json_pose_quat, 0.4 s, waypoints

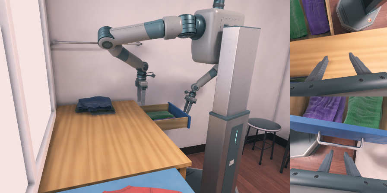R 468 -252 678, 7 29 -95, 97 -25 0, 39. L 387 310 901, 4 -2 -100, -97 26 -4, 77. Base. Camera -727 1044 1335, 79 -54 -28, -56 -83 3
{"right": {"position": [0.468, -0.252, 0.678], "rotation": [0.094, -0.782, -0.604, -0.120], "gripper": 0.039}, "left": {"position": [0.387, 0.310, 0.901], "rotation": [0.010, -0.610, 0.792, -0.018], "gripper": 0.077}, "base": [0.000, 0.000, 0.000]}

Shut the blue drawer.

{"right": {"position": [0.468, -0.252, 0.665], "rotation": [0.094, -0.783, -0.603, -0.122]}, "left": {"position": [0.384, 0.317, 0.902], "rotation": [0.009, -0.612, 0.791, -0.014]}}
